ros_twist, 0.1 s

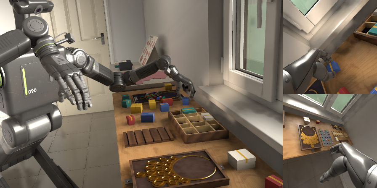R 486 -130 257, 0 0 -100, 100 0 0, 96, tips 15 -12 123, 21 106 124, 4 106 125, -13 107 122, -28 104 102. L 422 629 38, 0 0 -100, -86 -51 0, 31, tips 15 -23 125, 24 -69 125, 6 -69 125, -10 -41 65, -21 -39 59. Base. Camera 1087 -566 466, -60 75 -28, 79 61 -8

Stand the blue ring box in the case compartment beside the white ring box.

right_twist: {linear: {x: 0.000, y: 0.000, z: 0.000}, angular: {x: 0.00, y: 0.00, z: 0.00}}
right_gripper: {position: 0.096}
right_thumb: {thumb_x: 0.000, thumb_y: 0.000, thumb_z: 0.000}
right_index: {index_x: 0.000, index_y: 0.000, index_z: 0.000}
right_middle: {middle_x: 0.000, middle_y: 0.000, middle_z: 0.000}
right_ring: {ring_x: 0.000, ring_y: 0.000, ring_z: 0.000}
right_little: {little_x: 0.000, little_y: 0.000, little_z: 0.000}
left_twist: {linear: {x: -0.001, y: -0.001, z: 0.033}, angular: {x: 0.00, y: 0.00, z: 0.00}}
left_gripper: {position: 0.015}
left_thumb: {thumb_x: 0.000, thumb_y: 0.000, thumb_z: 0.000}
left_index: {index_x: -0.002, index_y: 0.012, index_z: -0.002}
left_middle: {middle_x: 0.000, middle_y: 0.013, middle_z: -0.002}
left_ring: {ring_x: 0.000, ring_y: 0.000, ring_z: -0.013}
left_little: {little_x: 0.000, little_y: 0.000, little_z: 0.000}
cmd_vel: {linear: {x: 0.000, y: 0.000}, angular: {z: 0.00}}
